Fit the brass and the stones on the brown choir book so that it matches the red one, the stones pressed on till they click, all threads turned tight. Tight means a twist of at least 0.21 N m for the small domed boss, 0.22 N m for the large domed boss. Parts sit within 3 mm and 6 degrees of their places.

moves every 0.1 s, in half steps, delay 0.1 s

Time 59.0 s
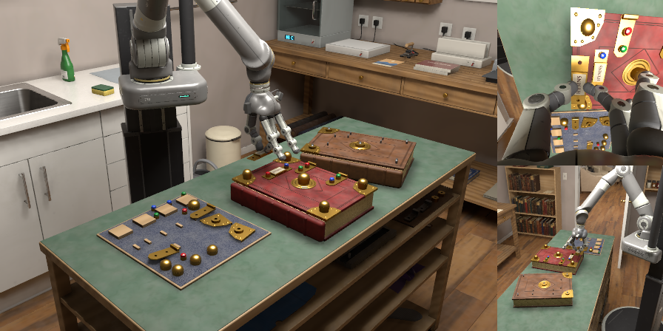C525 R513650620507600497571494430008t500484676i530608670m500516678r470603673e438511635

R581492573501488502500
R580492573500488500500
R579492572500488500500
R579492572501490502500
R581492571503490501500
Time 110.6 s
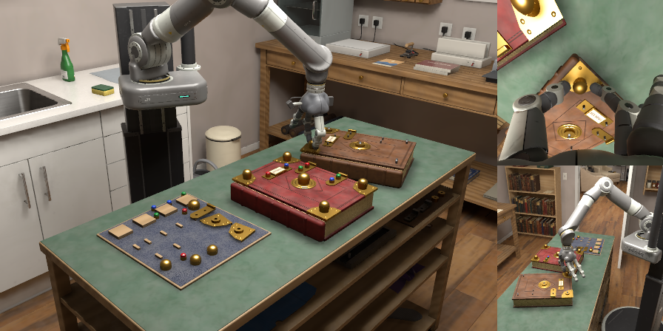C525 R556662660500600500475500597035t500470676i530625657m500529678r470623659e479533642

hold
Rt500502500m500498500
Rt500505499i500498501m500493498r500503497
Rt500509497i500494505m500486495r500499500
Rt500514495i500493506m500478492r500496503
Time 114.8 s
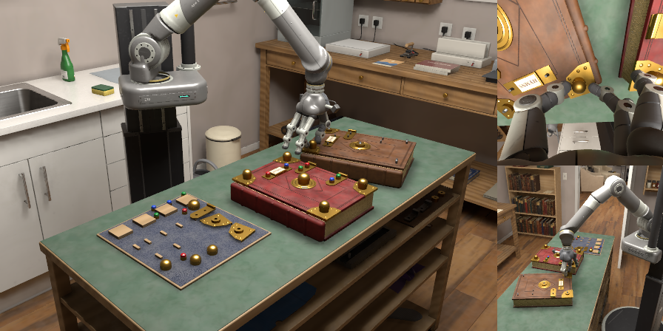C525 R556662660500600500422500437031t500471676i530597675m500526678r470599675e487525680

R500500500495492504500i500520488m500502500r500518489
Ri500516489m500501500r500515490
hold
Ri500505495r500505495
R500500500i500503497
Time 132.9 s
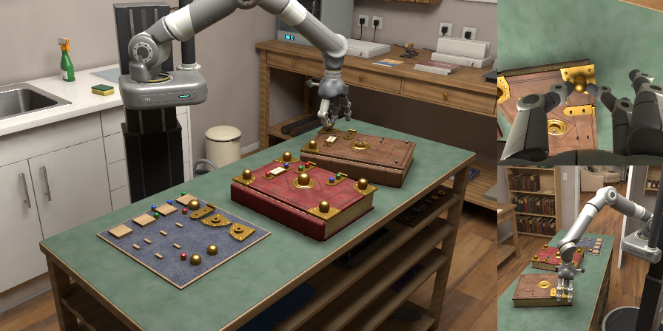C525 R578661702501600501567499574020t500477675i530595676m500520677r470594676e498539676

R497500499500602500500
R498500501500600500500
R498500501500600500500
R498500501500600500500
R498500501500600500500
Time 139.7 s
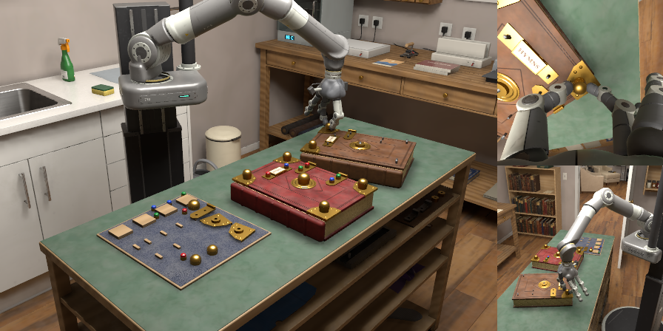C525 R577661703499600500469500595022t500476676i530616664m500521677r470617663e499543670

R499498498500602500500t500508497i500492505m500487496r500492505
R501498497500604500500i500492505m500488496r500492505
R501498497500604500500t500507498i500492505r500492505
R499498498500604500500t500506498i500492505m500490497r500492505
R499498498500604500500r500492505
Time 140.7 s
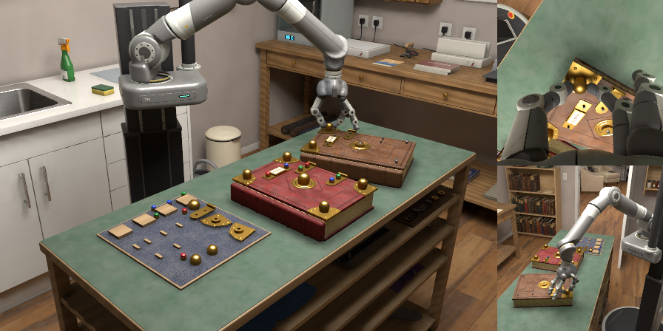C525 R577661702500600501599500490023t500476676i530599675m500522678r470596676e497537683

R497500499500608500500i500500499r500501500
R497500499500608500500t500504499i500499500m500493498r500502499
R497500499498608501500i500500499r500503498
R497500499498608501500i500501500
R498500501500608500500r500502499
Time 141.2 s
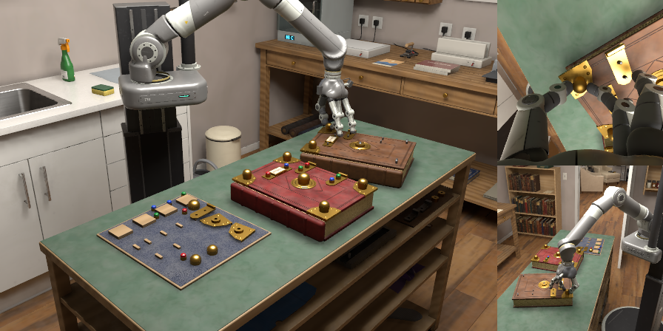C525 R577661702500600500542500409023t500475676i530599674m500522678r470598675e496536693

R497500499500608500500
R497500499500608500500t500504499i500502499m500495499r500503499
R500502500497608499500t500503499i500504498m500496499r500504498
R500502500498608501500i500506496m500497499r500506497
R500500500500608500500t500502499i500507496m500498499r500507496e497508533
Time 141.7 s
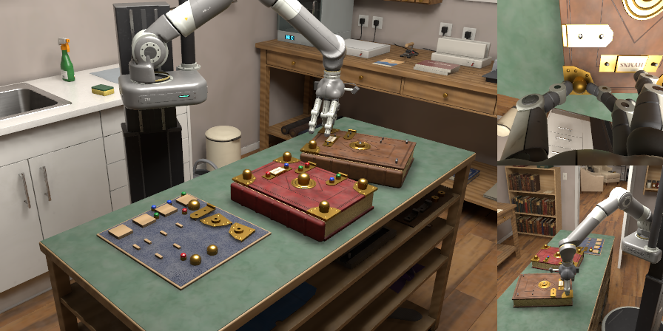C525 R577661702501600500443500418023t500475676i530603673m500521678r470602673e495536704

R499502498500608500500i500508495r500508495
R499502498498598501500i500507496r500507495
R500500500498558501500t500506498i500503498m500493498r500503498
Rt500510497i500497502m500489496r500497502
R498500501500502500500t500513496i500494504m500483494r500492505
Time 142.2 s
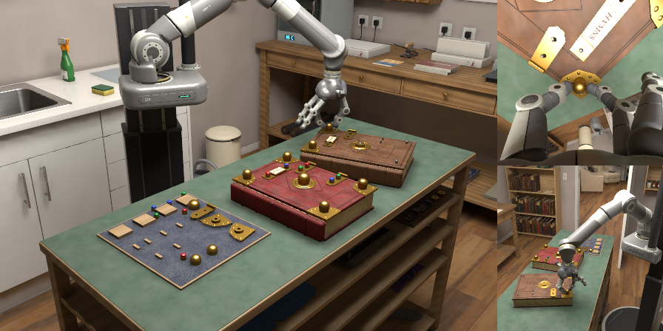C525 R577661702500600499402500482023t500475676i530611667m500521678r470611667e495538712

Rt500512496i500492505m500484494r500492505
Rt500511497i500493504m500485495r500492505
Rt500507498i500497502m500490497r500496502
Rt500502499i500502499m500497499r500502499
Rt500499500i500505497m500501500r500505497
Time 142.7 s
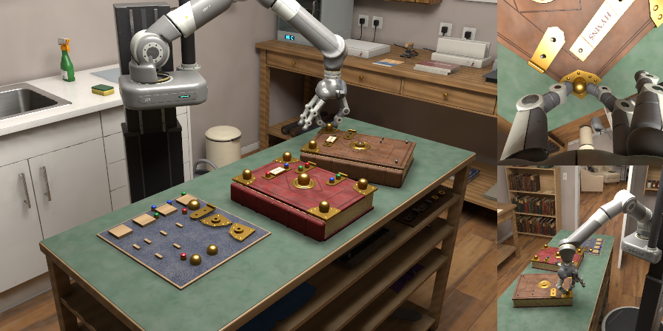C525 R577661702500600499402500482022t500475676i530603673m500521678r470601673e495538712

Rt500498500m500502500
Rt500497500m500503500
Rt500496500i500502499m500505500r500502499
Rt500495500i500509494m500505500r500510494
Rt500497500i500512491r500514491
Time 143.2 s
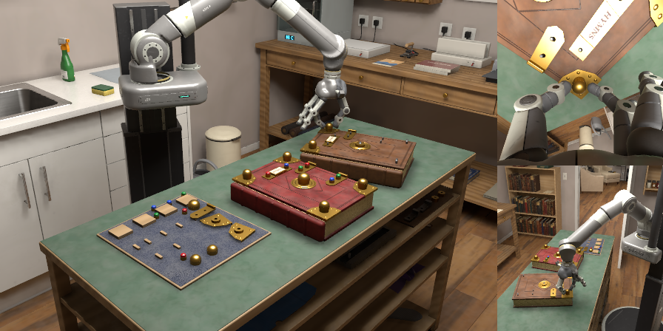C525 R577662702500600499402500482031t500471676i530609669m500525678r470607670e495538712

Rt500499500i500511491m500502500r500513490
Ri500509493r500506495
R499500498500490500500i500506495m500501500r500505496
R499500498500452500500r500505496
R499500498500416500500r500505496
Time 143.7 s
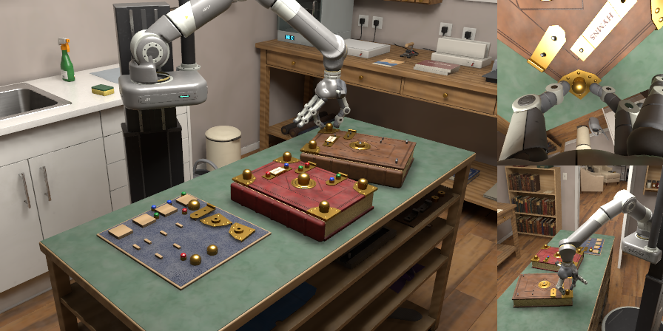C525 R577662702500600499403500474036t500469676i530623658m500528678r470621661e495538712

R500498500502400499500i500501499r500503497
R500498500502398499500
R500498500500398500500
R500500500500398500500
R500500500501398502500
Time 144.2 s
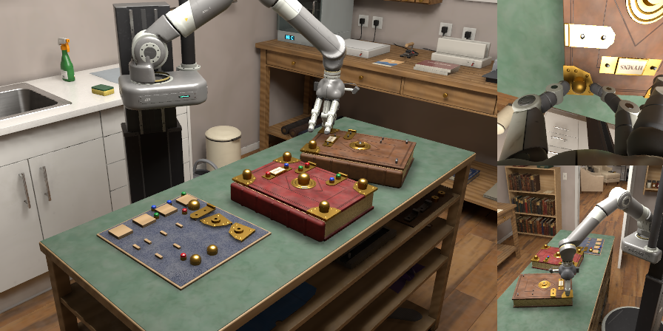C525 R577662702501600499465500406036t500469676i530624657m500528678r470624657e495536703

R500500500501398502500
R500498500502400499500
R500498500502400499500
R500500500500398500500
R500500500500398500500
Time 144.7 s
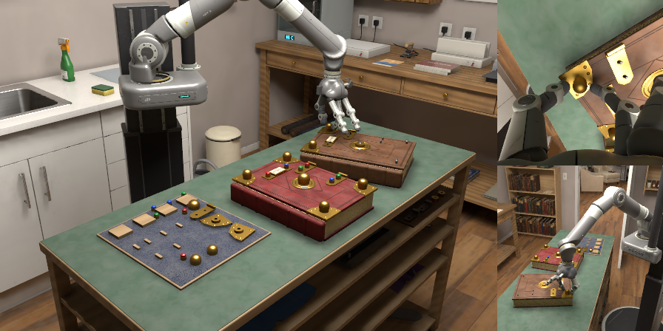C525 R577661702500600500558500419036t500469676i530625657m500528678r470625657e496536693

R500500500500400500500
R498500501500400500500
R498500501500398500500
R500500500501398502500
R500500500501398502500
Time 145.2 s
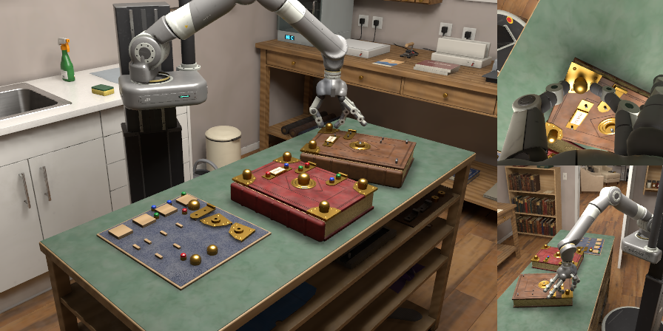C525 R577661703500600500600500503036t500469676i530625657m500528678r470625657e497537684

R499500498500400500500
R497500499500400500500
R498500501500398500500
R500500500500398500500
R500500500500398500500
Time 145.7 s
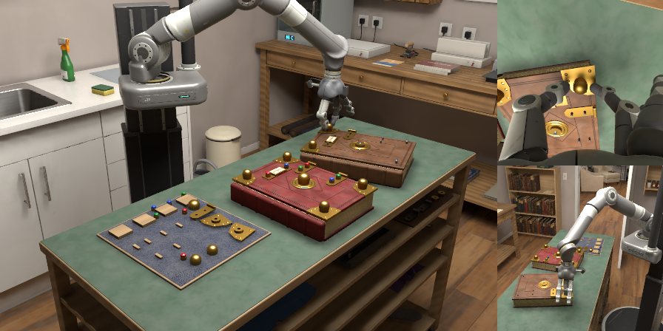C525 R577662702500600500553500585036t500469676i530625657m500528678r470625657e498540676

R498500501500398500500
R498500501500400500500
R500500500500400500500
R500498500500408500500
R499498498500446500500
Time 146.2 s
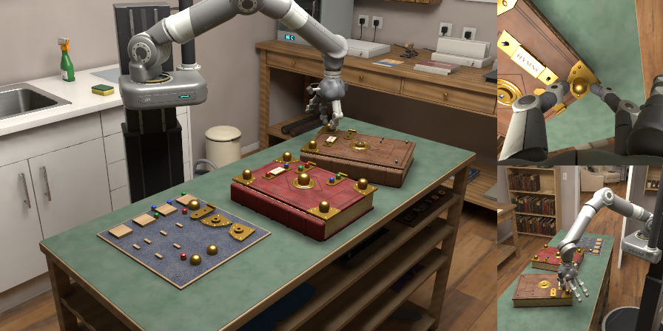C525 R577662702500600500461500592036t500469676i530625657m500528678r470625657e498542670

R500500500
R501500502500498500500
hold
R498500501
Rt500505500m500496500
hold
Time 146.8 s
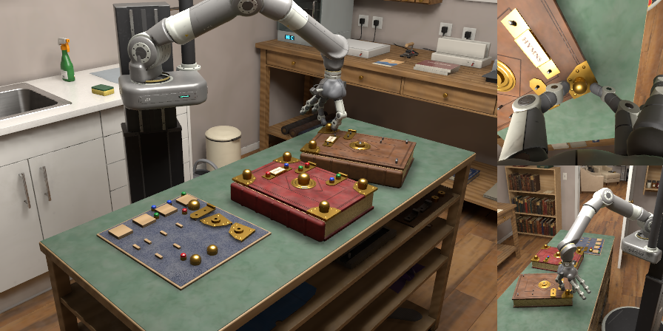C525 R577661702500600500447500585036t500469676i530625657m500528678r470625657e498543669

Rt500505500m500496500
Rt500501500m500499500
Rt500505498i500498502m500493498r500498502
Rt500510497i500493506m500486496r500493506
Rt500515495i500493506m500479492r500493506
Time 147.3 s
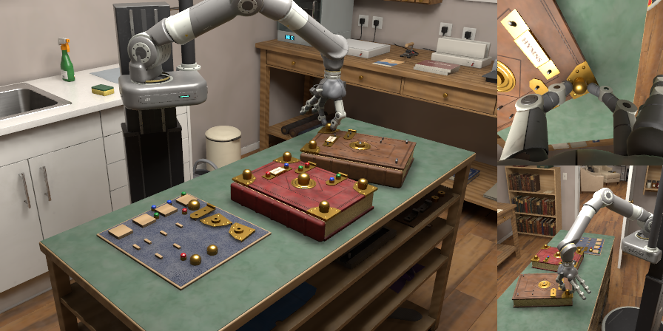C525 R577662702500600500447500585024t500475675i530624658m500522677r470624658e498543669

Ri500492506m500481493r500492506
R500500500500504500500i500492506m500481493r500492506
R500500500500520500500i500492506r500492506
R500500500500542500500i500492505r500492505
R499500498500570500500i500492505r500492505
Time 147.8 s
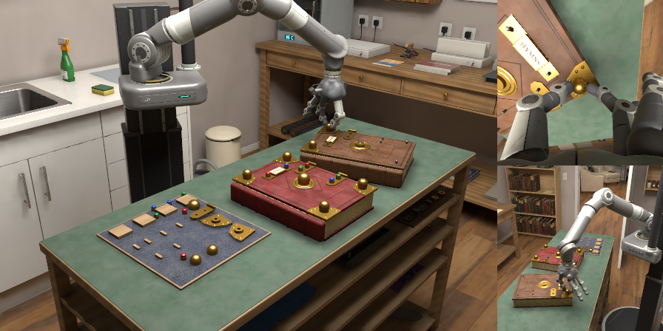C525 R577662702500600500457500590021t500476675i530612667m500521677r470612667e498543669

R499500498500594500500i500492505r500492505
R499500498500602500500i500492505r500492505
R499500498500604500500i500493504m500480493r500492504
R499500498500604500500
R497500499500602500500
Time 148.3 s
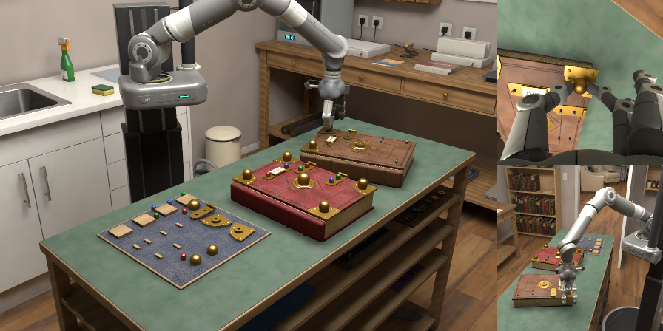C525 R577662703500600500544500590021t500477675i530600674m500521677r470599674e498540675

R497500499500604500500t500512496i500498501m500482493r500496501
R497500497500608500500
R497500497500608500500t500510497m500483494r500498501
R497500499500608500500i500499500m500483494
R497500499501608502500i500499500
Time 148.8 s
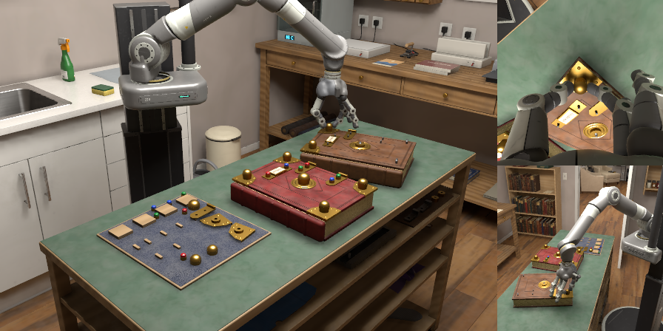C525 R577662703500600501599500510021t500477675i530598675m500522677r470595676e497537682

R497500497501608502500t500509497i500499500m500484495
R495500498498608501500i500498501m500485495
R495500498498610501500t500508497
R496500499500610500500m500486495
R496502499500608500500t500507498i500499500m500487496
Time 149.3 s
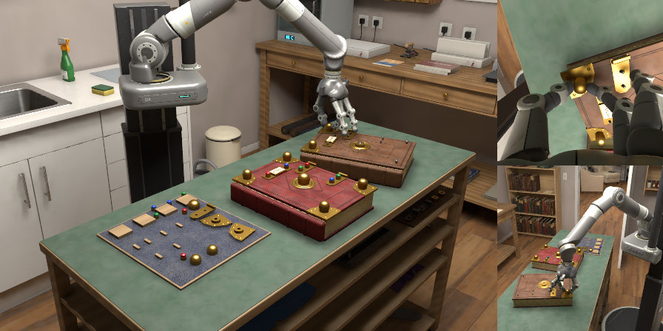C525 R577662703500600500559500419022t500477675i530595676m500522677r470595676e497536691

R496500499500608500500
R496500499501608502500
R496502499501608502500
R496502499500608500500t500507498m500490497
R494502502498608501500t500506498m500491497
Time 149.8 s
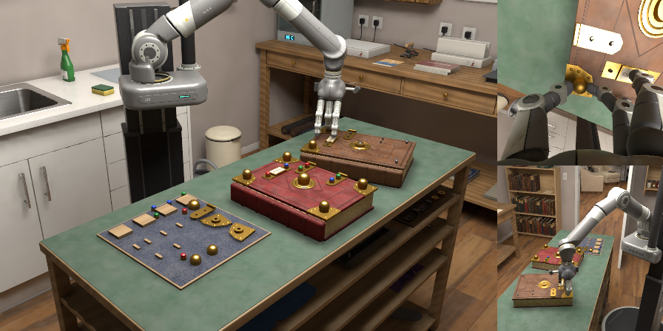C525 R577662702500600501461501408022t500476676i530594676m500521677r470595676e496536701

R496502501498608501500t500505498m500493498
R496502501500608500500t500504498m500494498
R496502501500606500500i500502499r500502499
R498502501500572500500t500506498m500493498
R499500503500528500500t500510497m500489496
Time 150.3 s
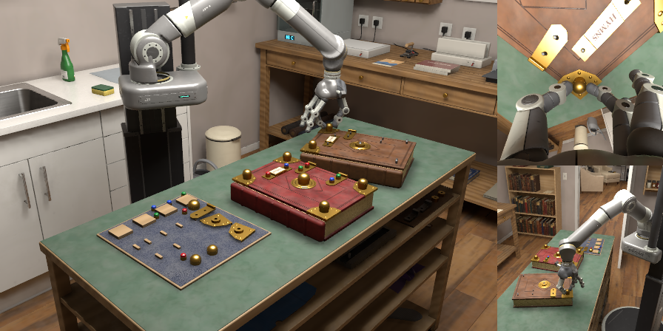C525 R577662702501600500402501483023t500475676i530595676m500521677r470595676e495538712

R498500501t500514495m500482493
Rr500499500
Rt500512496i500499500m500485495
Rt500505499m500494498r500500501
Rt500499500i500501500m500501500r500501500
Rt500498500i500501500m500502500
Rt500497500m500503500
Rt500496500m500504500
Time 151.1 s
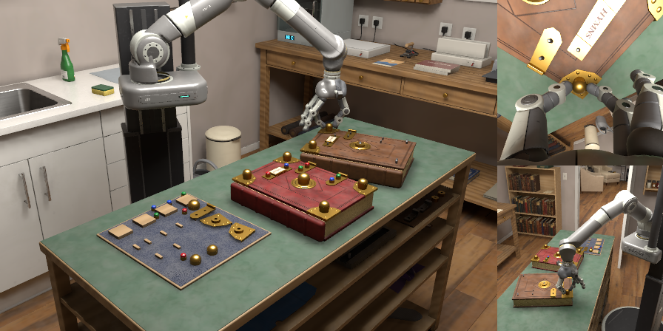C525 R577662703501600500401501488025t500473676i530597675m500522677r470596676e495538714

hold
Ri500501499r500502499
R502500499500498500500i500514492m500502501r500515492
R500500500500464500500i500520488m500502501r500517490
R499500498500422500500i500520488m500502501r500516490
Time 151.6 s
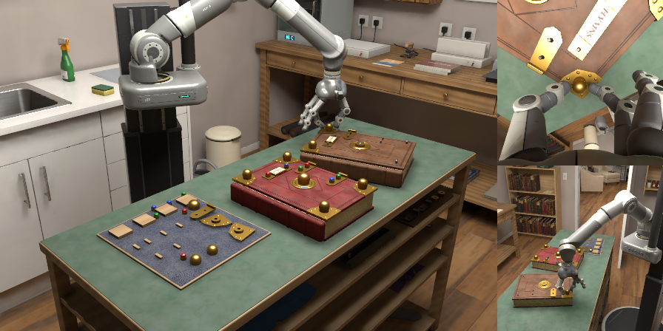C525 R577662703500600500401500484033t500470676i530604672m500526678r470604672e495539713

R499498498500402500500i500515489m500502500r500515489
R499498498500398500500t500499500i500509493r500512491
R500500500500396500500i500505495
R500500500501396502500i500503497r500504497
R500500500501398502500
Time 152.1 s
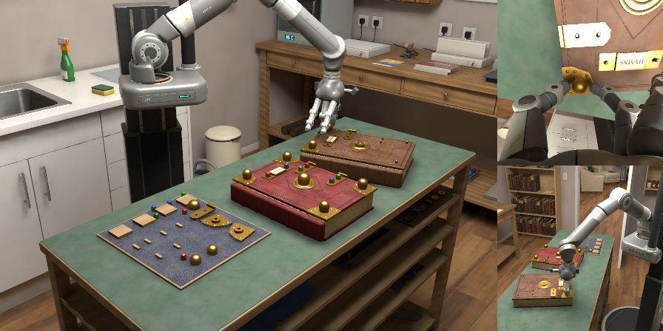C525 R577662702500600500455500411036t500469676i530623658m500528678r470624658e495536704

R500500500500398500500
R498500501502398499500r500502498
R497498499500396500500i500501500r500502498
R499498498500396500500
R501500502501398502500
